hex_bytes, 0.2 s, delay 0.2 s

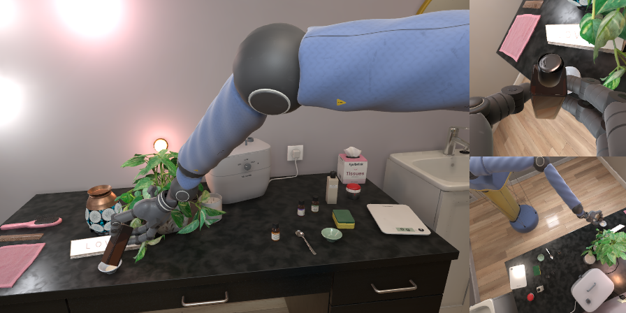R -357 517 793, -78 61 13, 59 64 49, 35, tips 0 -29 176, 15 28 178, -15 29 178. Camera 670, -1 33 94, 100 4 0

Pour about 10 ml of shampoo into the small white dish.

7787009CF7FC8159BCDD8800800800800800800800800800
